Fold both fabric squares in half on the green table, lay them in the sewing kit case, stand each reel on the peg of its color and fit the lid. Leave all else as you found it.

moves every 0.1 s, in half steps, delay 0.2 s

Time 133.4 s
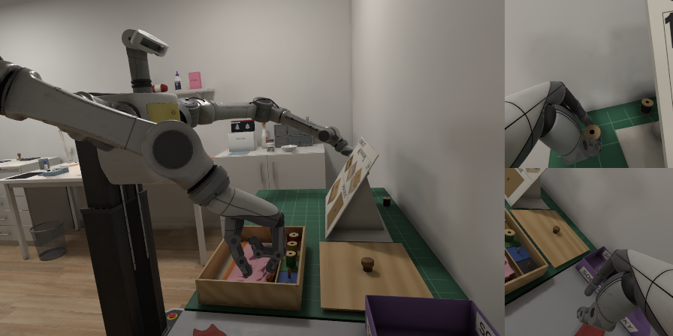C513 R499569361500600500599500516010t516532634i517569635m507547580r489543571e393483359 L605590576496590457401501510011t515469634i516433635m507452568r489454560e505509625

L385490519498518502500t500485496
L387488512498520502500t500484496
L389488496500520502500t500484496e447470543
L394490473500520502500t500484496e459472529
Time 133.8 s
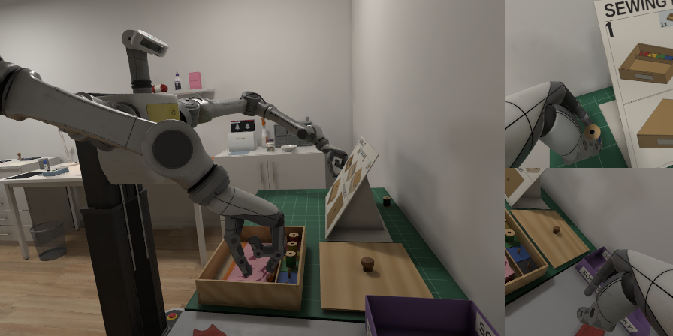C513 R499568361500600500599500516010t516532634i517569635m507547580r489543571e393483359 L582587579491590457403501523011t515469634i516433635m507452568r489454560e490502639

L411494447498524502500t500485496e478486515
L428496425498530502500t500485496e502496498
L446496406500530500500t500484496e524506483
L456496395500528500500t500484496e537512473
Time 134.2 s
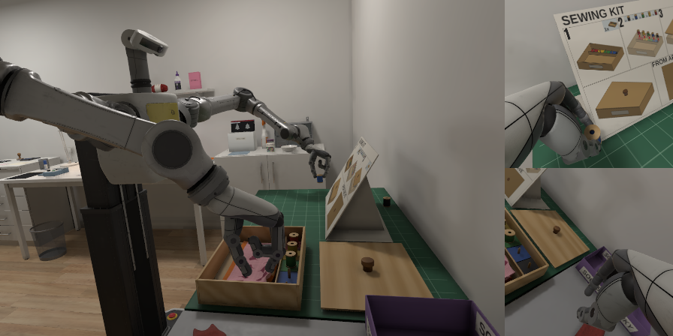C513 R498568361500600500599500516010t516532634i517569635m507547580r489543571e393483359 L563586570483590460408501539011t515470634i516433635m507452568r489454560e485498643

L462498390500526502500t500484496e544512466
L464496392498524500500t500484496
L466496391498524500500t500484496
L464498394500524500500t500484496
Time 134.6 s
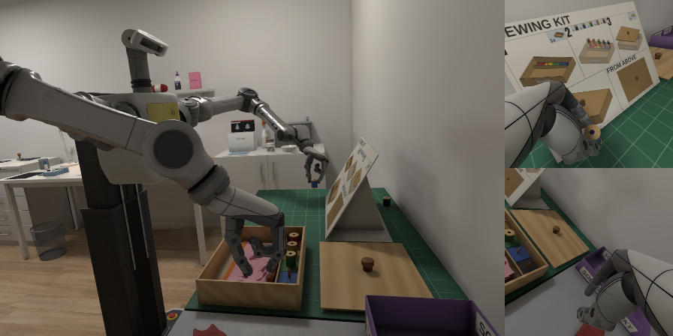C513 R499569361500600500599500516010t516532634i517569635m507547580r489543571e393483359 L555585547476590464417500556011t515469634i516433635m507452568r489454560e492500637

L466496393500524500500t500484496
L464496392498522500500t500484496e553514441
L464496392498522500500t500484496
L464496394500524500500t500484496
